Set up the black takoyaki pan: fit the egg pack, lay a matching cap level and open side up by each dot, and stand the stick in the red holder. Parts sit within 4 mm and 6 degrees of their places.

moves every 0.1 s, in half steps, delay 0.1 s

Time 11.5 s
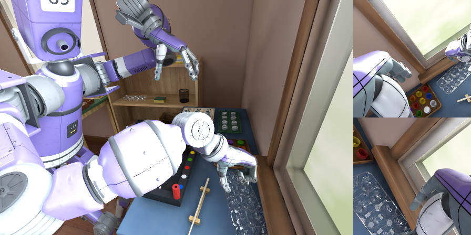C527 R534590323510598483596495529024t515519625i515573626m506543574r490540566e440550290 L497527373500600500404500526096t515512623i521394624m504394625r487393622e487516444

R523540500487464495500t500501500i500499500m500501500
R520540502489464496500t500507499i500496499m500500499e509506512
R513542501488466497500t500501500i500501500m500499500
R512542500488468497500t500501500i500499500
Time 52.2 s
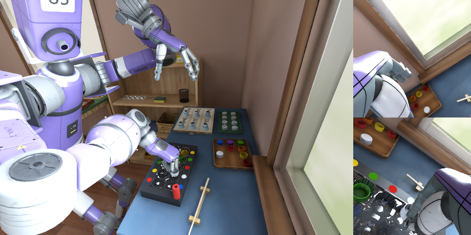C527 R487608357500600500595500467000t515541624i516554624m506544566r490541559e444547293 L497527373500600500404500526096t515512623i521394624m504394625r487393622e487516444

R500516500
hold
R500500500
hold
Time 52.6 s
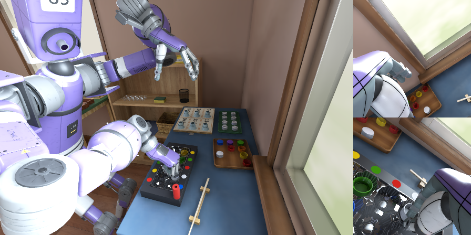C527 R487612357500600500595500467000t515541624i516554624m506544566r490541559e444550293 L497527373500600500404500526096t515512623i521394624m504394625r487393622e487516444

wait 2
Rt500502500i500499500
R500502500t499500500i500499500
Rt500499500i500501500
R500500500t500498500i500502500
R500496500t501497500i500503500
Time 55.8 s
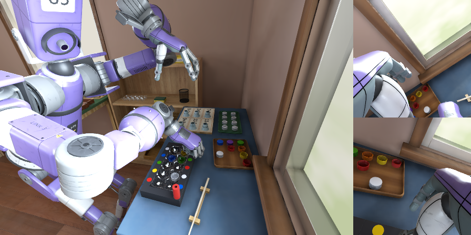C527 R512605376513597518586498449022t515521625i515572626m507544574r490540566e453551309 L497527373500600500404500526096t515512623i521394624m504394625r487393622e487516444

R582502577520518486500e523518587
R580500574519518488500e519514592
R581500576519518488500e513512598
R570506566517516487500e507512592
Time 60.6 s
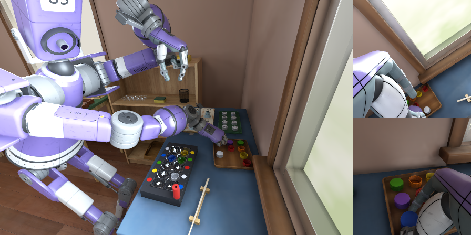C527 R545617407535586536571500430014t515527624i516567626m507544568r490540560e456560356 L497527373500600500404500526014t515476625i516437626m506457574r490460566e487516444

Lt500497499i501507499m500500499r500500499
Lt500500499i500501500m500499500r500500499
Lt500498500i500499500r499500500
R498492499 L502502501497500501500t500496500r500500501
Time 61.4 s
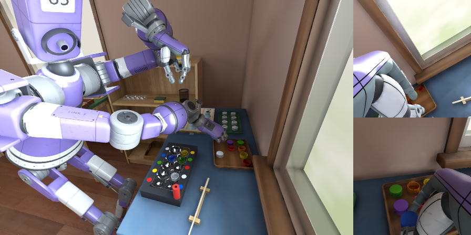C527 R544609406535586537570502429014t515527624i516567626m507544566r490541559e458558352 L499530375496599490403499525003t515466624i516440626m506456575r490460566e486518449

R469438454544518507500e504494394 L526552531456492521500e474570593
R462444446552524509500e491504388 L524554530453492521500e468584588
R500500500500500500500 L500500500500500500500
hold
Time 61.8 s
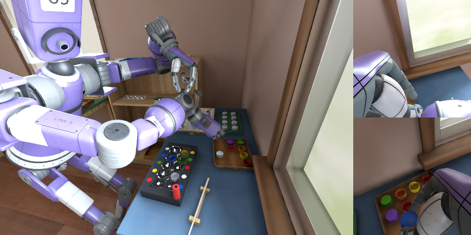C527 R538597398538574556560526424014t515527624i516567626m507544566r490541559e459556332 L503541380483590461403490521003t515466624i516440626m506457575r490460566e481530468

hold
hold
hold
R499498497502500501500 L501498503500500500500
R491490488512506503500 L506494522494498503500e487500530
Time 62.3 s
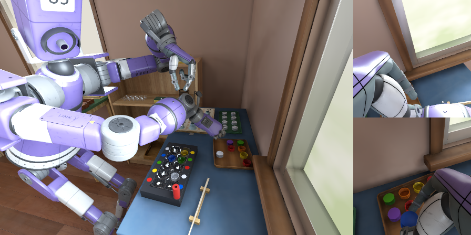C527 R540601401536579549565516426014t515527624i516567626m507544566r490541559e459556338 L502537378487595470403493522003t515466624i516440626m506457575r490460566e483527464

R480478475525512505500e494502446 L511488548484498507500
R467464460540518507500e485508418 L520482578475496511500
R461454452551520508500e475518407 L526480598466494515500
R456452444558524512500e464528403 L529478609462492517500
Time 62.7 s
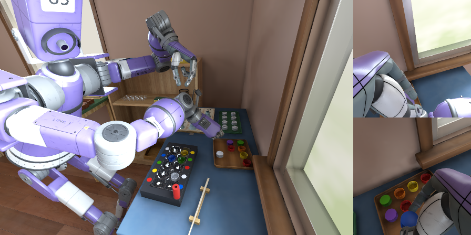C527 R536596397538572558559530425014t515527624i516567626m507544566r490541559e458557328 L504535386483591461403491521003t515466624i516440626m506457575r490460566e478529474

R453452445558524512500e457530411 L529484607461492519500
R455452446558524512500e452532419 L527504589456492521500
R455452446558524512500e447532428 L527530566453492521500
R455454451556522511500e442546444 L521562524453490521500
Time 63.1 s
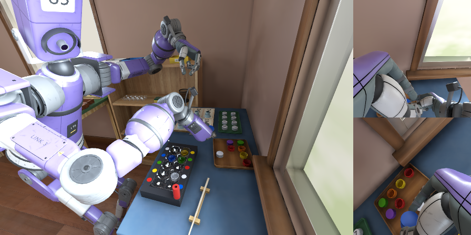C527 R527585386546547576543563435014t515527624i516567626m507544566r490541559e449563310 L510531406475572436403483519003t515466624i516440626m506457575r490460566e462535494

R455452451557522510500t502507499e435568465 L513586485456490521500
R455454451557524510500e429586487 L506600457458492520500
R455452451557524510500e431588508 L503598446460492516500
R456452452556524511500e433586528 L500592436460492516500
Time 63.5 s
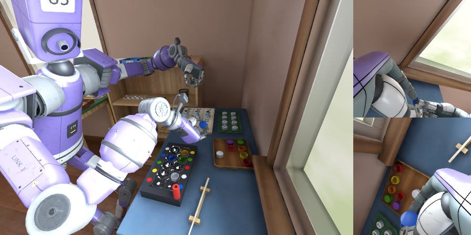C527 R518574376557519580529587460014t516527625i516567626m507544566r490541559e436575302 L513546405470544415405475520003t515466624i516440626m506457575r490460566e451540501

R459456455554522510500e441580547 L493580424459492518500
R469466466542518508500e456562548 L487554414462492517500
R477478475529512505500e472544544 L481536408465492517500
R490488490514506504500e488522525 L484514428474494513500
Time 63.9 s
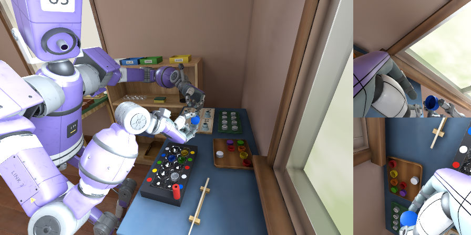C527 R510564367568495573518598490014t516527625i516567626m507544566r490541559e424591309 L511561389471515405408468523003t515466624i516440626m506457575r490460566e453551497

R497498498 L487508451482496508500
L494500478
Rt499506498 L498500492
hold
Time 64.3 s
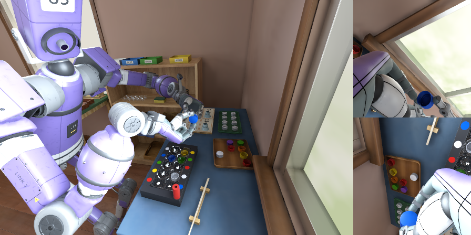C527 R509562365571491570516599496014t516527625i516567626m507544566r490541559e423593312 L509563378474500404409466525003t515466624i516440626m506457575r490460566e457557493

hold
L499490486502500501500
L498484471
L495486465503500499500
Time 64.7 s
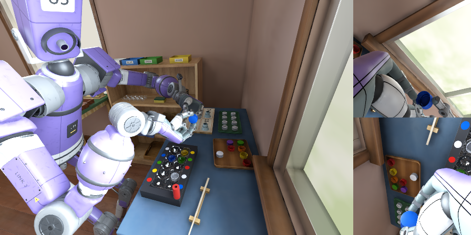C527 R509562366570491570516599495014t515527624i516567626m507544566r490541559e423593312 L509562377474500404409466525003t515466624i516440626m506457575r490460566e458556492

L493494468
L495498481
Rt501506499
hold
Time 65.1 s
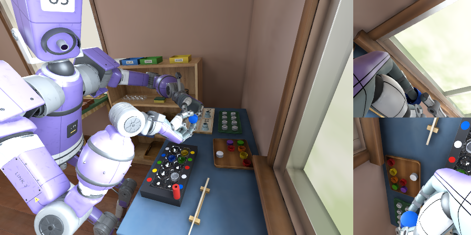C527 R509562366570491570516599495014t515527624i516567626m507544566r490541559e423593312 L507560371474501404409466524003t515466624i516440626m506457575r490460566e461557489

hold
Lt500496500i501505500
hold
Lt500496500i501506500
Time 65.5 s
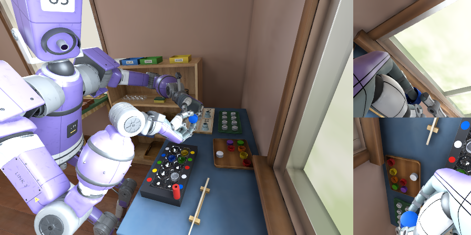C527 R509562366570491570517599495014t515526624i516567626m507544566r490541559e423593312 L507560371474501404409466524002t515466624i516441626m506457575r490460566e461557489

Lt500496500i500506499
hold
Lt500499500i500502499
Lt500496498i501505498m500500499r500500498
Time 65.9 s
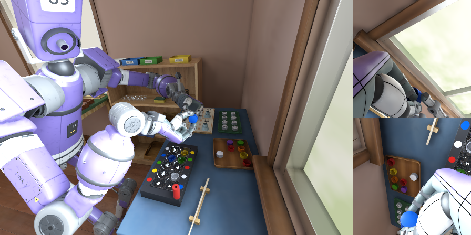C527 R509562366570491570517599495014t515526624i516567626m507544566r490541559e423593312 L507560371474501404409466524000t515462624i516446626m506457574r490460566e461557489

Lm500500497r500500497
Li501506498
Lt500496499m500500497r500500497
Lm500500497r500500497
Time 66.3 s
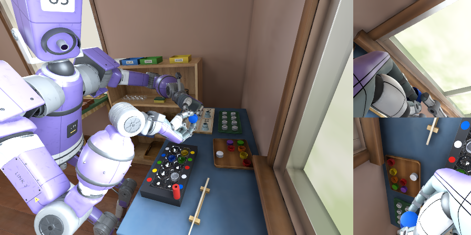C527 R508562366570491570517599495014t515526624i516567626m507544566r490541559e423593312 L507560371474501404409466524000t515461624i517447625m506457572r490460564e461557489

Lm500500497
Lm500500497r500499498
Rt501503499i500497499 Lt500495499r500499498
Rt499500500i500499500 Lm500499498
Rt500499500i500501500
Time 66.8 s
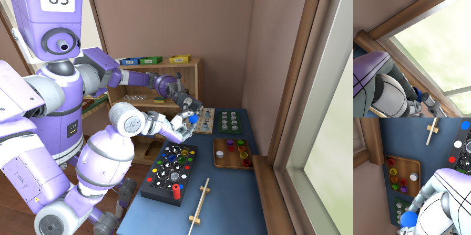C527 R509562366570491570517599495015t515526624i515567626m507544566r490541559e423593312 L507560371474501404409466524000t515461624i517447625m506457568r490459560e461557489

Rt500499500i500502500
Rt500498500i500503500
Rt500497500i500503500
Rt500496500i500504500 Lt500497499i501504499
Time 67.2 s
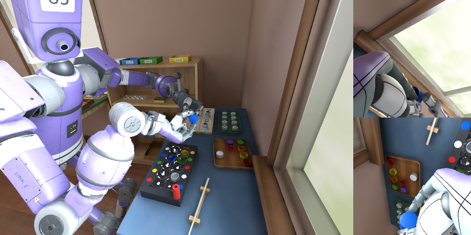C527 R509562366570491570517599495019t514523624i515570626m507544566r490541559e423593312 L507560371474501404409466524000t515461624i517447625m506456567r490459559e461557489

Lm500500501
Lr500500501
Rt501500500m500500502r500500501
R498500487t501501500m500500504r500499504e494506503 L500502507
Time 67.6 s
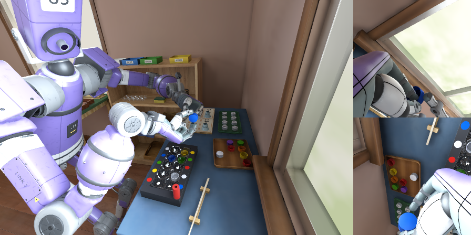C527 R509562366570491570516599495023t514520624i515573626m507544566r490541559e423593312 L507560371474501404409466524000t515461624i517447626m506456567r490459560e461557489

R494502466m500500506r500499505e485512505 L503504523
R495504453492494498500r500499505e487504490 L499508525509502496500
R500504452478484494500m499500503 L492514509523506488500
R507504456466474492500m499500502 L483522486539510481500e519482490
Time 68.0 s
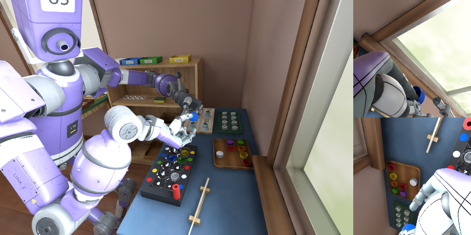C527 R507563359568494573518598492023t515521624i515573626m507544572r490540565e421595312 L507562375473506404409467524000t515461624i517447625m506456568r490459560e460555491

R511506460457468491500 L476530470548512477500
R513506466454466492500m500500501 L472532461552512474500
R514506469454466492500e524444451 L468534459552512474500
R514508469454464492500e522442455 L468534459552512474500
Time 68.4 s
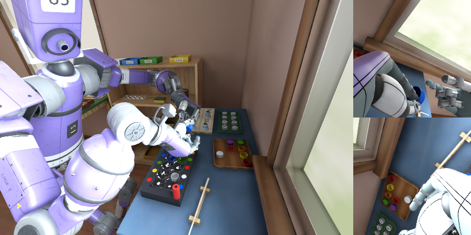C527 R509565352550514585528591468023t515521624i516573626m506544574r490540565e425586302 L502569369469542415406475522000t515461624i517447625m506456568r490459560e465553487

R515508467454464492500 L468534456552512474500
R514508469454464492500 L466536455552512474500
R514508471455466490500 L466538455552512474500
R514506471455466490500 L466538455552512474500e553484401
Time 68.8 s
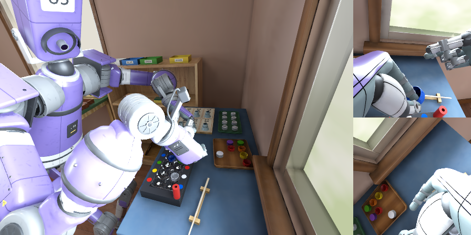C527 R511568345529541587543575450023t515521624i516573626m506543574r490540565e429575294 L495578361474575439404485523000t515461624i517447625m506456568r490459560e476553473

R514506471453466489500 L464538454554512474500t502496499
R514506471454466492500 L465540457552510474500
R513508473452464491500 L465544457553512473500
R512508475455466490500 L473542463549512475500
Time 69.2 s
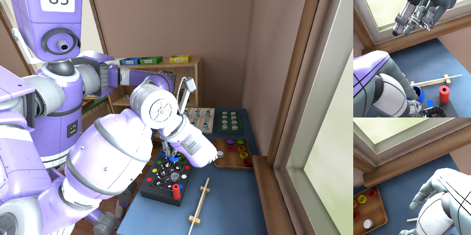C527 R513570339512567573562553442023t515521624i516573626m506543574r490540565e434566291 L488587353487595472404495527000t515461624i517447626m506456568r490459560e485550450

R511508476455466490500 L478536471542510480500e509482401
R512508475452464491500 L482542478531506486500e502492425
R511510476452464491500 L487554483516502493500e495514453
R511510476455464490500 L491560488
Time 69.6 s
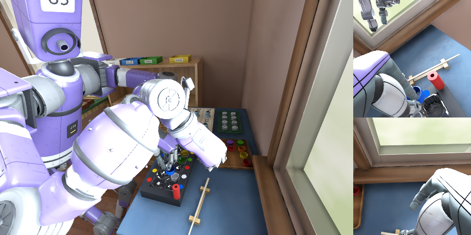C527 R515573333501587549579530446023t515521624i516573626m506543574r490540566e437560290 L484596348500600499405500532000t516461624i517447626m506456568r490459560e487547430

R510510478455466490500 L494552494500500500500
R510510478455466490500 L497534498
R510510478455466490500 L498518499
R508510482463472492500
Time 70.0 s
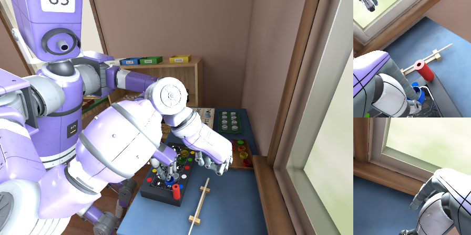C527 R517575327498598518592509462023t515521624i516573626m506543574r490540566e437556289 L483605347500600500405500532000t516461624i517447626m506456568r490459560e485553427

R505508487473480494500
R502506492483488497500
hold
hold
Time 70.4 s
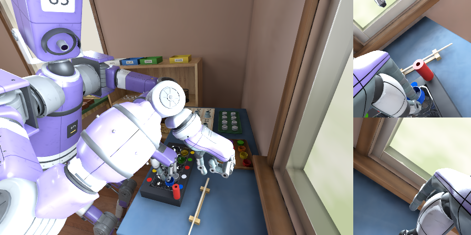C527 R518577323500600500596500473023t515521624i516573626m506543574r490540566e437555288 L483606347500600500405500532000t516461624i517447626m506456568r490459560e485553427

hold
L502514501
L504530505
L502536504
L502528501
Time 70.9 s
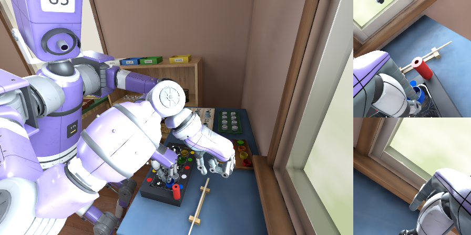C527 R518577323500600500596500473023t515521624i516573626m506543574r490540566e437555288 L484608347500600500405500532000t516461624i517447626m506456568r490459560e485555427

L500516500
L500506500
hold
hold
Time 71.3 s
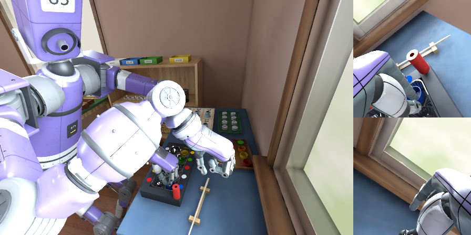C527 R518577323500600500596500473023t515521624i516573626m506543574r490540566e437555288 L484612348500600500405500532000t516461624i517447626m506456568r490459560e484557428

Lt501497499i500503499
L500502500t500499500i500501500
Lt500501500i500499500
L500500500t500501500i500499500e503492499
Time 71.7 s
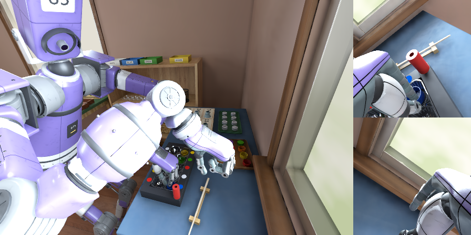C527 R518577323500600500596500473023t515521624i516573626m506543574r490540566e437555288 L484613347500600500405500532000t515461624i517447626m506456568r490459560e484557428

L500496500t500502500i500498500
L501494498t500503500i500497500
L503492499t500505500i499495500m500500501r500500501
L504486498t500503500i499495500m500501503r500501503
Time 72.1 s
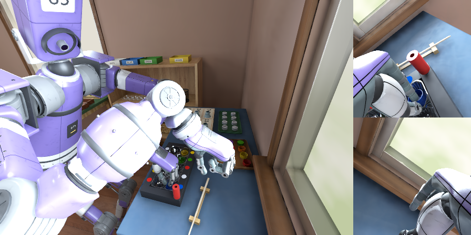C527 R518577323500600500596500473023t515521624i516573626m506543574r490540565e437555288 L484612347500600500405500532000t515464624i517444626m506456568r490459560e485556427

L508482493t500502500m500501504r500501504
L513482489m500501504r500501504
L511496493m500500502
L506510497m500500502
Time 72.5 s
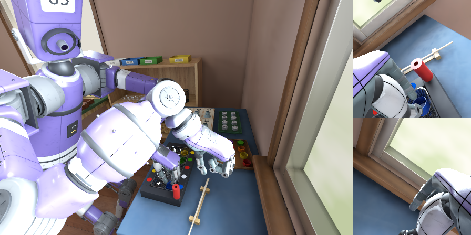C527 R518577323500600500596500473023t515521624i516573626m506543574r490540566e437555288 L486609346500600500405500532003t515466624i516440626m506457572r490460565e485554427

L503516499r500500501
L501514498
L500508500m500500501
hold
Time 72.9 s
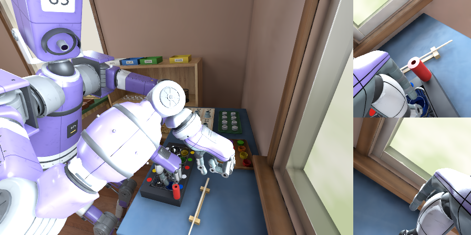C527 R518577323500600500596500473023t515521624i516573626m506543574r490540566e437555288 L486611345500600500405500532003t515467624i516440626m506457574r490460566e485555426

hold
hold
L507484504498494499500
L517468507497484498500
L541464517494476499500e507480516
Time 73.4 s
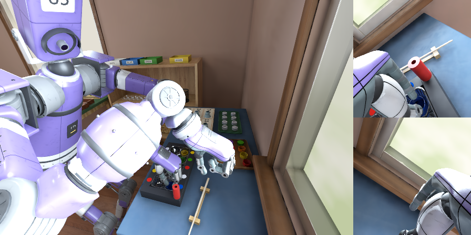C527 R518577323500600500596500473023t515521624i516573626m506543574r490540566e437555288 L487610346500600500405500531003t515466624i516440626m506457574r490460566e485555427

L565474528491470499500
L586486538491466499500
L594496541492466498500
L596500542490466497500e501498531
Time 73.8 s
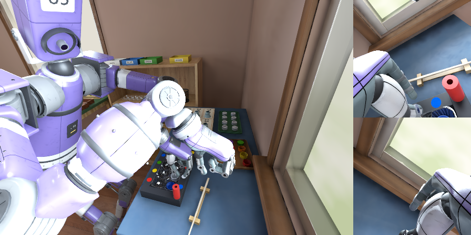C527 R518577323500600500596500473023t515521624i516573626m506543574r490540566e437554288 L499605351501600494401502511003t515466624i516440626m506457574r490460566e486553431

L594502541490466497500e500496523
L598500543492464498500e501496519
L594500541492466498500e500500512
L594500541490466497500e500500507
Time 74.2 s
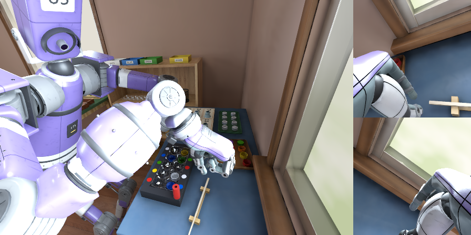C527 R518577323500600500596500473023t515521624i516573626m506543574r490540565e437554288 L519605359504599489401503486003t515466624i516440626m506457574r490460566e486552436

L596500542490466497500e500498500
L596500542490466497500e501500491
L593500540492466498500e500498484
L593502540492466498500e501500475
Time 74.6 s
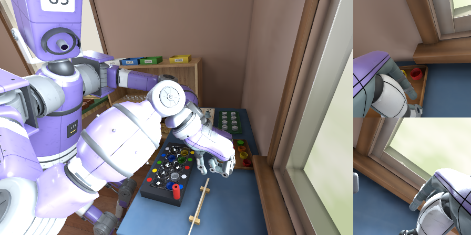C527 R518577323500600500596500473023t515521624i516573626m506543574r490540566e437554288 L539605367509598484407502462003t515466624i516440626m506457574r490460566e486552437

L589500538492468498500e500498468
L574508531493472496500e498500467
L551514520495480497500e497502468
L532522512495484497500e497506473
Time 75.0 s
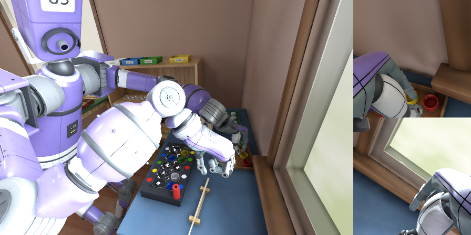C527 R518577323500600500596500473023t515521624i516573626m506543574r490540566e437554288 L558605375514597481418500442003t515466624i516440626m506457574r490460566e486552431

L518524506497488498500
L507516504
L502506501500498500500
hold
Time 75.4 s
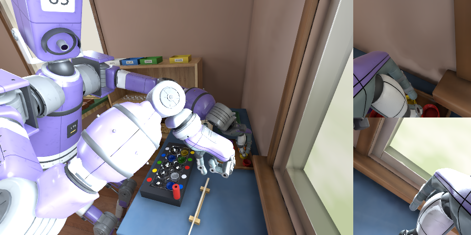C527 R518577323500600500596500473023t515521624i516573626m506543574r490540566e437555288 L562610376516597480424500436003t515466624i516440626m506457574r490460566e485553426

hold
L510512487t500498500i500502500
L519526479t500496499i500505499m500500499r500500499
L515534481t500499500i500502500m500499500r500500501
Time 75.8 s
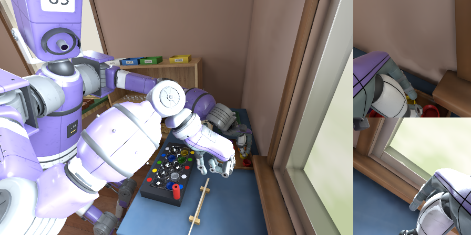C527 R518577324500600500596500473023t515521624i516573626m506543574r490540566e437554288 L563610376516597480424499435003t515466624i516440626m506457574r490460566e485553424

L507532492m500499500r500500501
L501522498m500500501
Li500499500
Lr500500499
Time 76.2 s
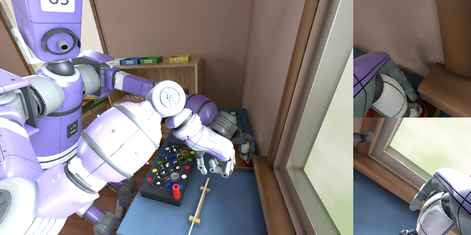C527 R518577323500600500596500473023t515521624i516573626m506543574r490540566e437554288 L565617373516597480424499435001t515465624i516442626m506456574r490460567e483555416

hold
Lt500497500i500503500
Lt500495500i501505500
Li501506500
Lt500495500i501505500
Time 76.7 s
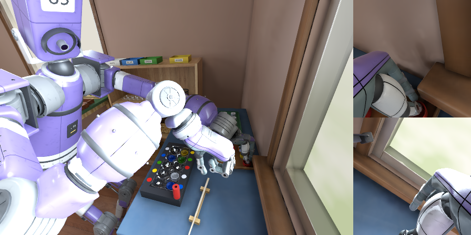C527 R518577323500600500596500473023t515521624i516573626m506543574r490540566e437554288 L565617373516597480424500435000t515462624i516445626m506456575r490460566e483555416

L499496502
L497476501t500496499i500506498m500500498r500500499
L492454498t501495497i501506497m500500497r500500497
L469444489500508500500t501491497i501507498m500500497
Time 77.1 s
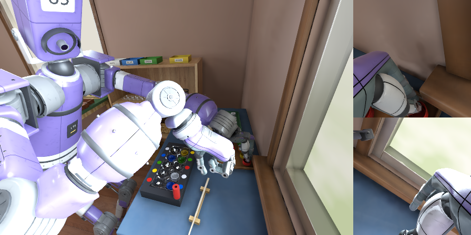C527 R518577323500600500596500473023t515521624i516573626m506543574r490540566e437555288 L565614373517597480424500435000t515461625i517448626m506456574r490460565e483555418

L445446482500518500500m500500497r500500497e515482571
L421466477500528500500t501490498m500500497r500500497
L407490474500534500500
L399502472500536500500m500500497r500499498
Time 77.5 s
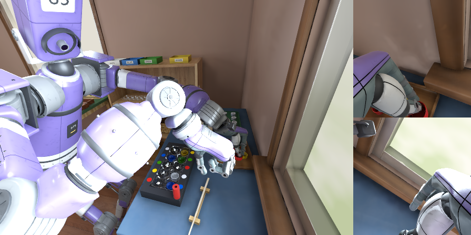C527 R518577323500600500596500473023t515521624i516573626m506543574r490540566e437555288 L552605369514596478415500447000t515461625i517448626m506456570r490460561e486552430

L397504471500536500500e495508548
L396504468501538503500e496504539
L396504468501538503500e496504530
L396504468501538503500e495508525
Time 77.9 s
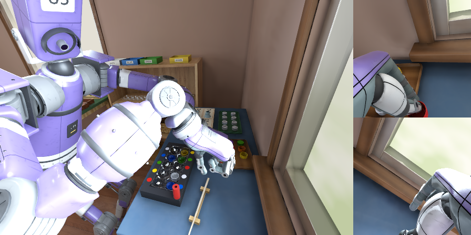C527 R518577323500600500596500473023t515521624i516573626m506543574r490540566e437554288 L531605363508596475404501470000t515460625i517448626m506456567r490459560e485554441

L398502469499536502500e495508516
L398502469499536502500e497506510
L396502468500538500500e498506503
L394502467500538500500e498508496
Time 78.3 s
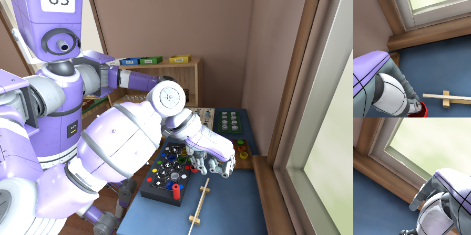C527 R518577323500600500596500473023t515521624i516573626m506543574r490540565e437555288 L509605357502596474400501496000t515460625i517448626m506456567r490459560e485555445

L396502468502538501500e498508492
L401502468501536503500e499508486
L406502471499534502500e498508483
L428502477499526502500
